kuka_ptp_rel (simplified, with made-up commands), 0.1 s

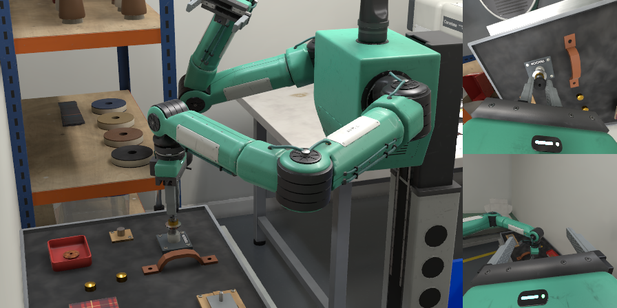R joints 70 20 -20 135 -116 82 10, 448 -31 477, 53 84 -11, 81 -46 36, 110. L joints 84 41 -81 101 -93 96 -141, 592 188 100, -1 0 -100, 36 93 -1, 25. Torso joints 702. Camera 792 1690 817, -20 -91 -37, -98 22 -1

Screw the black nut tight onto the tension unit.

L: PTP_REL {A1 0.00, A2 -0.03, A3 0.00, A4 0.02, A5 0.01, A6 0.05, A7 0.07}
L: GRIP(37.2)
